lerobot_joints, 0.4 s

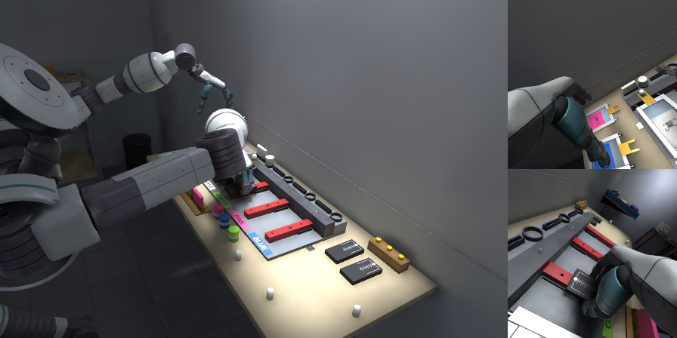R joints 134 -2 -106 69 91 -113 156, 780 108 916, 0 0 -100, -1 -100 0, 52, tips 21 22 153, 30 95 154, 6 95 154. L joints 126 63 -68 91 74 -81 27, 823 433 1124, 0 0 -100, -100 0 0, 119, tips 22 14 152, 30 -130 154, 6 -130 154. Torso joints 336. Base. Camera 189 -933 1616, 47 75 -46, 86 -51 4
{"right_j1.pos": 133.5, "right_j2.pos": -1.5, "right_j3.pos": -105.8, "right_j4.pos": 68.7, "right_j5.pos": 91.4, "right_j6.pos": -113.3, "right_j7.pos": 156.4, "right_grip.pos": 44, "right_thumb_x.pos": 21.1, "right_thumb_y.pos": 22.5, "right_thumb_z.pos": 152.8, "right_index_x.pos": 29.9, "right_index_y.pos": 94.9, "right_index_z.pos": 154.4, "right_middle_x.pos": 6.0, "right_middle_y.pos": 95.4, "right_middle_z.pos": 154.1, "left_j1.pos": 125.9, "left_j2.pos": 62.6, "left_j3.pos": -68.0, "left_j4.pos": 91.4, "left_j5.pos": 74.4, "left_j6.pos": -80.9, "left_j7.pos": 26.9, "left_grip.pos": 100, "left_thumb_x.pos": 21.5, "left_thumb_y.pos": 13.6, "left_thumb_z.pos": 151.9, "left_index_x.pos": 29.9, "left_index_y.pos": -129.6, "left_index_z.pos": 153.6, "left_middle_x.pos": 5.8, "left_middle_y.pos": -130.2, "left_middle_z.pos": 154.5, "t1.pos": 335.8, "forward.pos": 0.0, "left.pos": 0.0, "turn_left.pos": 0.0}

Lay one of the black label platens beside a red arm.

{"right_j1.pos": 133.6, "right_j2.pos": -1.5, "right_j3.pos": -105.7, "right_j4.pos": 68.8, "right_j5.pos": 91.4, "right_j6.pos": -113.4, "right_j7.pos": 156.4, "right_grip.pos": 47, "right_thumb_x.pos": 21.1, "right_thumb_y.pos": 21.0, "right_thumb_z.pos": 153.0, "right_index_x.pos": 30.2, "right_index_y.pos": 96.4, "right_index_z.pos": 154.4, "right_middle_x.pos": 5.7, "right_middle_y.pos": 96.7, "right_middle_z.pos": 154.1, "left_j1.pos": 125.9, "left_j2.pos": 62.6, "left_j3.pos": -68.0, "left_j4.pos": 91.4, "left_j5.pos": 74.4, "left_j6.pos": -80.9, "left_j7.pos": 26.9, "left_grip.pos": 100, "left_thumb_x.pos": 21.5, "left_thumb_y.pos": 13.6, "left_thumb_z.pos": 151.9, "left_index_x.pos": 29.9, "left_index_y.pos": -129.6, "left_index_z.pos": 153.6, "left_middle_x.pos": 5.8, "left_middle_y.pos": -130.2, "left_middle_z.pos": 154.5, "t1.pos": 335.8, "forward.pos": 0.0, "left.pos": 0.0, "turn_left.pos": 0.0}
